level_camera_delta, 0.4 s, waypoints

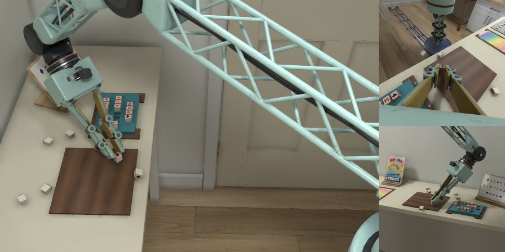R -194 990 925, 49 71 -51, -72 1 -69, 17. Base. Camera 1035, 1 70 71, 100 -1 0

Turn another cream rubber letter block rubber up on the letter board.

R500508500500500500493 B500500500
